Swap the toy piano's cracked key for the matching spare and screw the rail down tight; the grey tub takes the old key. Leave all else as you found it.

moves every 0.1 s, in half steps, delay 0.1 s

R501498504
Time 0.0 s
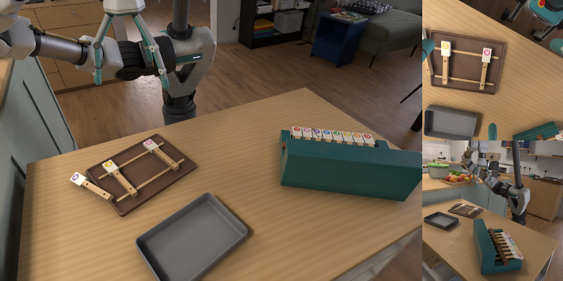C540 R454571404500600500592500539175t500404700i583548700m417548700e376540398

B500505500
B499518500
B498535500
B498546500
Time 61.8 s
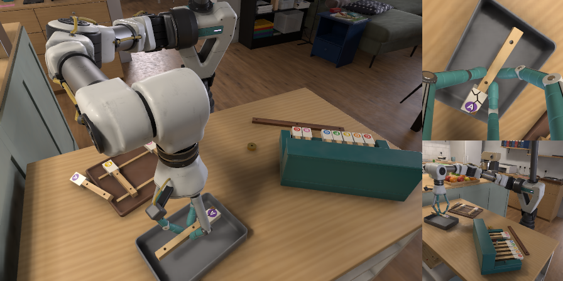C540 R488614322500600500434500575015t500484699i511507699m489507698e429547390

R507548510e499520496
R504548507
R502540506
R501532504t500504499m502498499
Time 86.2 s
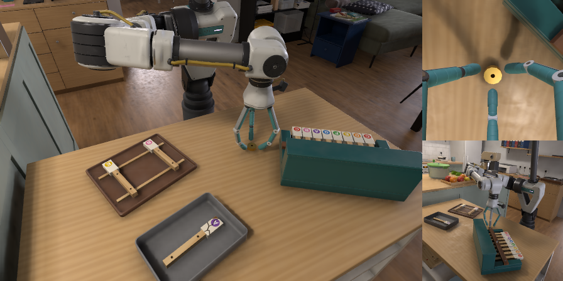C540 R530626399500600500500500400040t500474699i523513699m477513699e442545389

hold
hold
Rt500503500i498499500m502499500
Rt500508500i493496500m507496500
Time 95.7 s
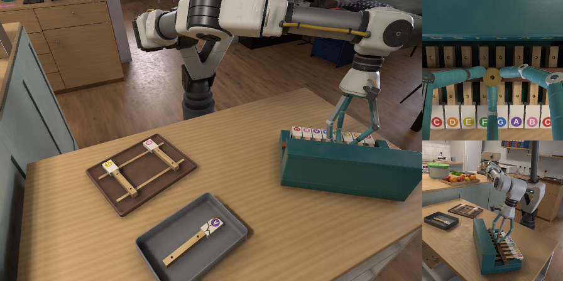C540 R586613383497598482431511572021t500482699i514510699m485508698e500536408

R500498500493662469500
R500498500493662471500
R500500500495662470500
R500500500495662470500t500510497i491492497
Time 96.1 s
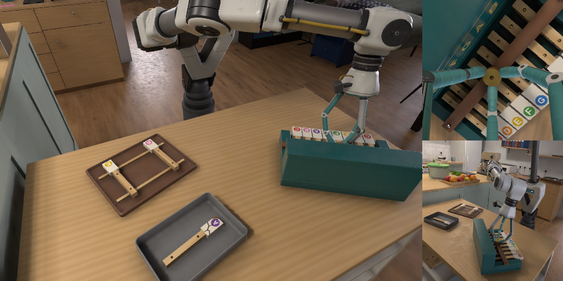C540 R586612383497598481513519597021t500482699i514509698m485508698e500534410

R500498500493662469500
R500498500493654471500t500507498i493494498m507493498e503488511
R498500501494612479500t500502499i497498499m502498499
R498500501497566489500t500499500i500501500m500500499
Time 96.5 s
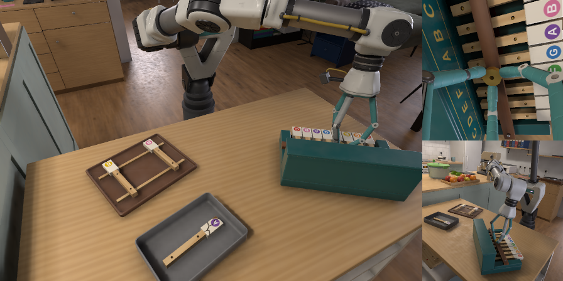C540 R587612383497598481585512551022t500482699i514509698m485508699e501532411

Ri501501500m499500499
Rt500498500i501501500m498500500
Rt500498500
R499498502500492500500t500499500m499500500
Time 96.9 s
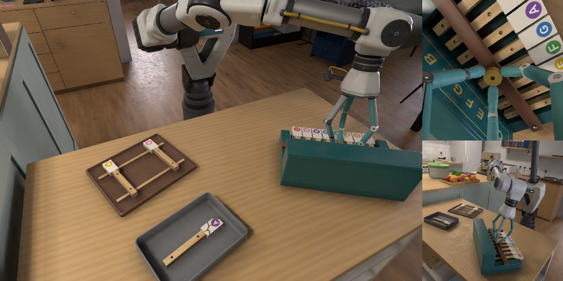C540 R586613383496598481597508525026t500481699i516511698m483510699e501531412

R501498504502450508500
R501498502503404518500
R499498502504368526500
R501498502505350530500
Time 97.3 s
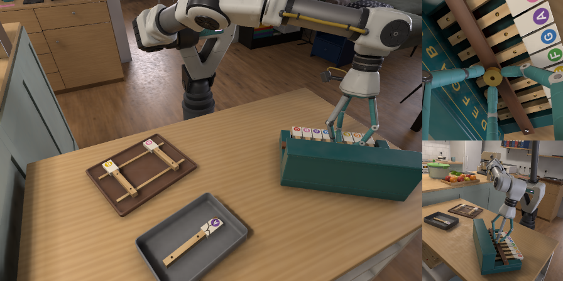C540 R586613383497598481589511544027t500479699i516512698m482510699e500531411

R501496502505342530500i500499499
R501498502505340532500i500499500
R501498504505338532500t500499500i501500500m499500500
R499498502505338532500
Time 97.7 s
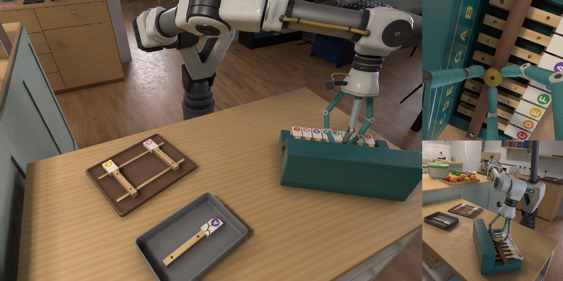C540 R586613383497598481525519595028t500480699i516511698m482510699e500534410

R499498504505338530500m499501500e502514493
R499498504505338530500i502500501
R501498504505338530500t500499501
R501498504505338532500m499501501
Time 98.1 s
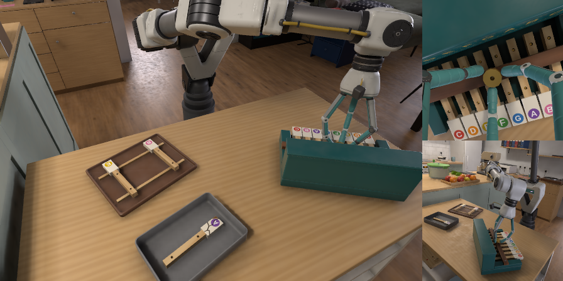C540 R586613383497598481440513579030t500479699i517511698m481511699e500536408

R501498502505338532500
R501498502505340532500i501500500
R501498502505340532500
R501498502505338530500
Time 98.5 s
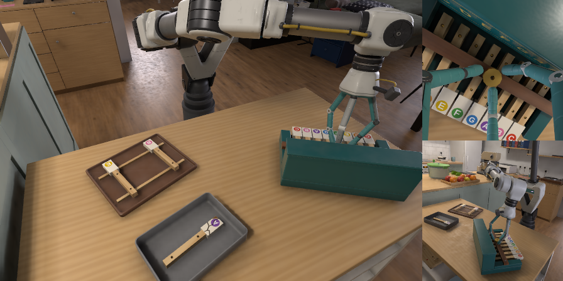C540 R586613383497598481400497504032t500478700i519511699m480512700e500538407

R501498502505338532500
R499498502505338532500e503512497
R501498504505338532500
R501498504507338531500
